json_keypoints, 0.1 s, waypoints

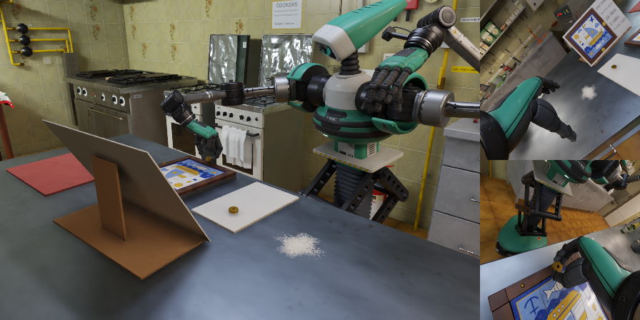R 519 -195 61, -3 3 -100, -76 65 4, 18, tips 16 30 124, 24 62 126, 7 64 125, -10 43 56, -22 42 51. L 379 366 307, 16 0 -99, -99 0 -16, 96, tips 15 12 123, 21 -106 124, 4 -106 125, -13 -107 122, -28 -104 102. Base. Camera 1090 847 468, -53 -78 -34, -83 56 -1
{"right": {"points": [522.6, -198.6, 181.1, 533.2, -207.7, 60.4, 504.3, -182.8, 62.0], "thumb": [15.6, 29.6, 124.2], "index": [23.8, 61.9, 125.5], "middle": [6.5, 63.6, 124.8], "ring": [-10.1, 43.2, 55.8], "little": [-21.8, 41.5, 51.0]}, "left": {"points": [360.3, 365.7, 425.4, 321.9, 365.7, 297.7, 436.5, 366.2, 316.0], "thumb": [15.0, 12.0, 123.1], "index": [21.1, -105.7, 124.2], "middle": [4.0, -106.2, 125.3], "ring": [-12.5, -106.9, 121.5], "little": [-28.1, -104.4, 102.2]}, "base": [0.0, 0.0, 0.000]}

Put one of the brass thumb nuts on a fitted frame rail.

{"right": {"points": [522.8, -199.2, 172.9, 528.0, -203.6, 52.4, 509.8, -187.8, 53.5], "thumb": [16.7, 42.4, 120.4], "index": [22.5, 55.1, 123.4], "middle": [6.3, 58.2, 122.9], "ring": [-10.2, 42.9, 55.7], "little": [-20.9, 40.4, 52.2]}, "left": {"points": [362.2, 366.7, 426.5, 322.1, 366.2, 299.4, 436.9, 367.2, 316.0]}, "base": [0.0, 0.5, 0.000]}
